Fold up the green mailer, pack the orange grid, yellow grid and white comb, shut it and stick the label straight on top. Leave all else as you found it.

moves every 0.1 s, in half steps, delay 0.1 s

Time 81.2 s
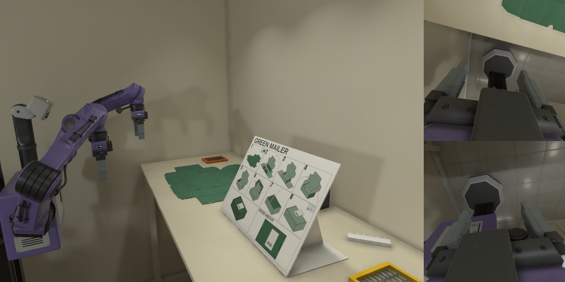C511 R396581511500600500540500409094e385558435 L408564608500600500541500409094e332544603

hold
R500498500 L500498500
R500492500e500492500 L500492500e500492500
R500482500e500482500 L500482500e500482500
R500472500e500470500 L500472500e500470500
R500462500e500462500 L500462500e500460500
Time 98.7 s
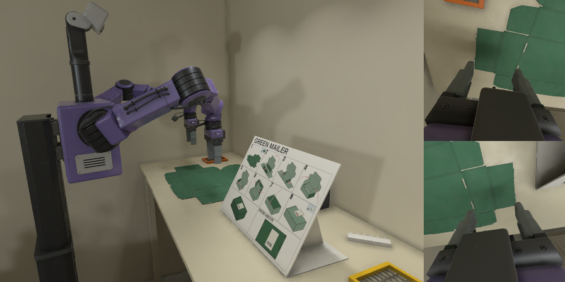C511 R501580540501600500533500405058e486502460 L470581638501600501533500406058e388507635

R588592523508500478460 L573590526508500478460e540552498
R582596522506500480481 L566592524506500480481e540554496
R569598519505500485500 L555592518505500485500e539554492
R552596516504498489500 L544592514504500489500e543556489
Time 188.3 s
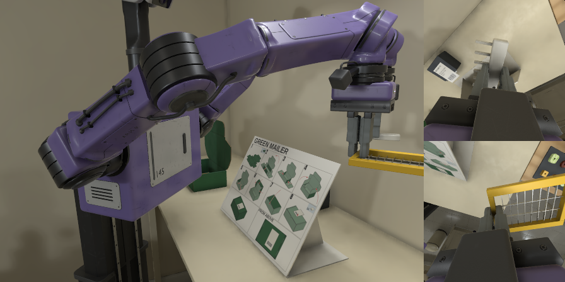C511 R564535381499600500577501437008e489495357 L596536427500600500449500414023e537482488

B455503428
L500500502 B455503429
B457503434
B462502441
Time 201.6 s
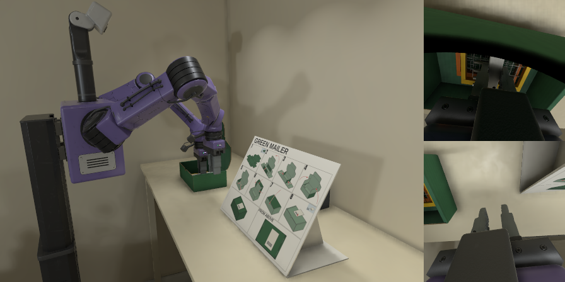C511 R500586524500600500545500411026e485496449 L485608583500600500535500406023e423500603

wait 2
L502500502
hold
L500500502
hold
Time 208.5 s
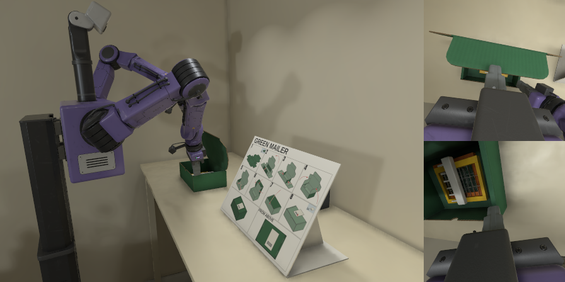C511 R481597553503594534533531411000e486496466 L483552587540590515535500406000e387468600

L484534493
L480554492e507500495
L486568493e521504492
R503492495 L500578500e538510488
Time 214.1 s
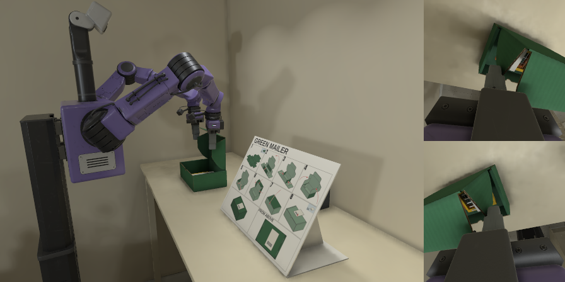C511 R499571558495599513514514402000e482491473 L478571614504599487553487416000e397486618

R568500411e511512424 L492500612e490532533
R580502443500502500500e515522462 L525502595500498500500
R586504483498506500514e515526505 L556504568500494500514
R567508519498518502500 L567508527500482502500
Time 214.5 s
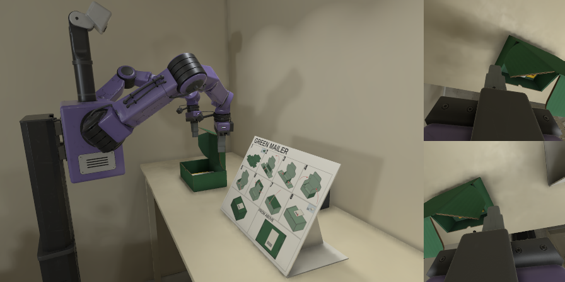C511 R509571544495599514513514402000e484493461 L477571631505599486554486417000e396491624

R543510540497530505536 L560512496501470504524
R518510551497538505500 L547512472499462504500
R507508554499542504522 L540510464499458504522
R504510552498542502500 L537510462499458504500
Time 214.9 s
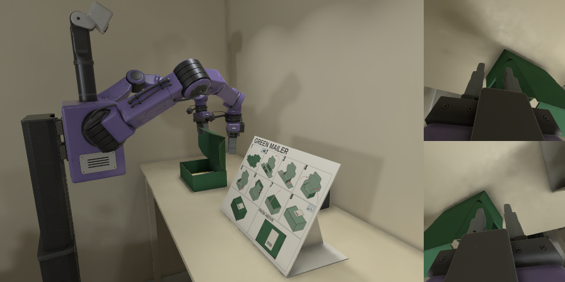C511 R518573549494599513499513401036e486496469 L487573634504599487565487425036e406496620

R506510552499540504522 L538512464499460504522
R505508538498528502500 L529510474499472504500
R504506520 L518504486
hold
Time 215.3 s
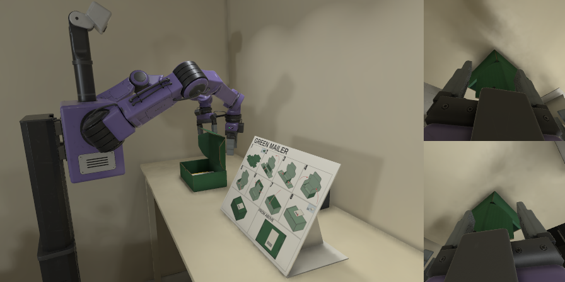C511 R519574557495599513476511404080e484497478 L493574628505599487581489442081e412497615

hold
R498498500502500500500
hold
hold
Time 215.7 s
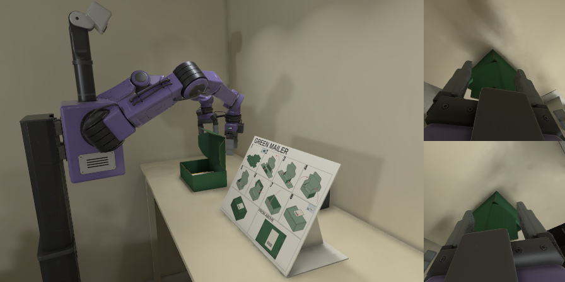C511 R519574558495599513474511404080e484497479 L494574627504599487582489444081e413497614

hold
hold
R498498498
R496498499 L496498501
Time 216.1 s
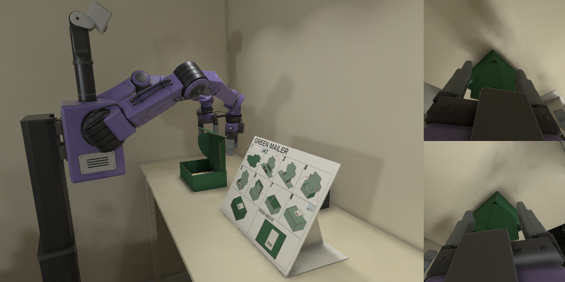C511 R519574558495599513474512404080e484497479 L494574627504599487582489444081e413497614

hold
hold
hold
R472500522e496498511 L493500465
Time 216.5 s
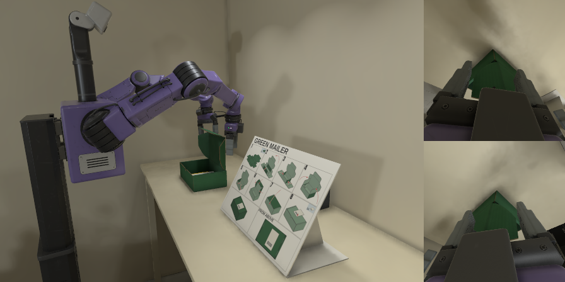C511 R519574558495599513474512404080e484497479 L493574627504599487582489444081e413497615

R444500546e487494529 L490500429
R433500571e482498551 L497498403
R438498578e480504561 L501500402
R439504553e483496538 L487504423500500498500
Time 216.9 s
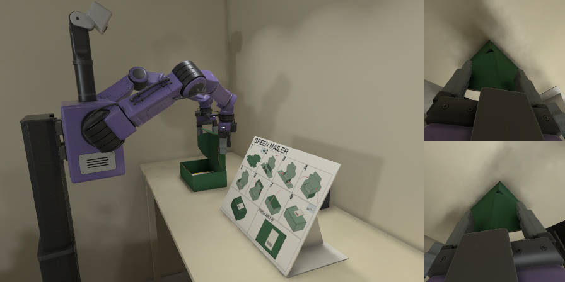C511 R511574566495599513474511404080e483497483 L493574616504599487582489444081e412493612

R436512519500502500500e487484507 L463512446
R433520489 L442520465
R432526477 L433526473
R438536476 L436536478
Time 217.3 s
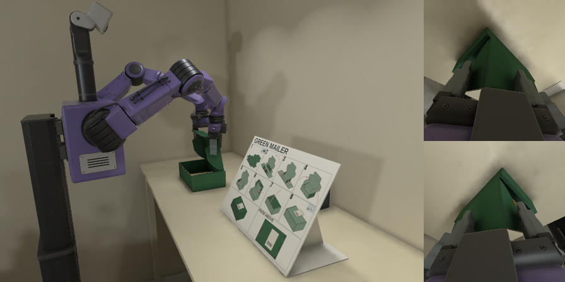C511 R501577569496599513474511404080e480495487 L487576607505599487582488444081e408487610

R447550478 L444550483500500502500e478494513
R457562480496500501500 L453562487503500504500
R463568479492500500500 L458570492507500505500
R469566480485500495500 L460566496514500507500
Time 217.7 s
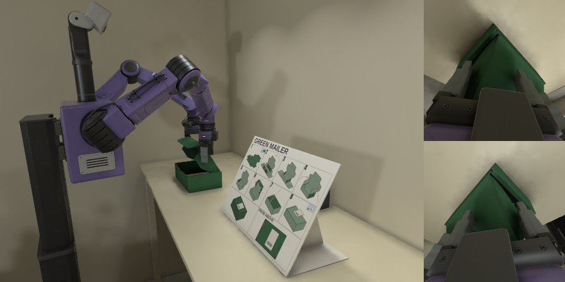C511 R491585565496599513474511404080e479492485 L477584604505599488582489444081e404485612

R471550479480500494500 L463552499520500508500
R475492478485498495500e485484509 L470496502513502505500
R482434479496492499503 L477442509500504500491
R486404482502480500500 L494420520486510491500
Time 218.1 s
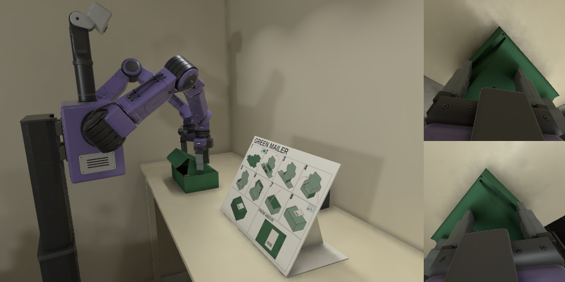C511 R487590562499600504474503403080e476492489 L472590604502600496582496443078e406483608

R488408482502466502504 L507434527476518482493
R489426484498456500500 L520462537471524479500
R493444487496452499503 L527484544471526477492
R496456489495452497500e507498474 L529496545471526475500
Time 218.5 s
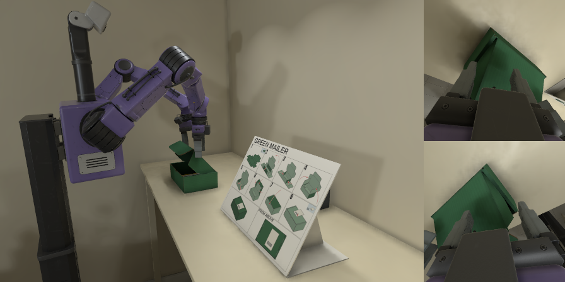C511 R484575559498600505493505400089e475486481 L473579608510598482574480436057e395483616

R496460489495452497500e508500478 L529500543471526475492
R492464489496452499500 L525500542471528475500
R490466492498450498504 L524498540471528475492
R489472498498450498500 L525498542471526475500
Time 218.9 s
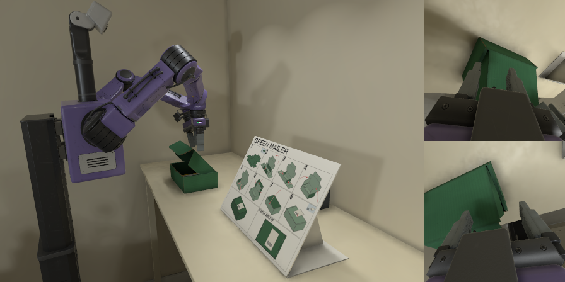C511 R484568557499600502522502402093e476485477 L478579616519591463559459431041e390494628

R488478502497452496500 L525498542471526475493
R487484509498452498500 L525498542471526475500
R486488511498452498500e507514507 L525498542471526475492
R484490513498452498500e510518510 L525498542471526475500
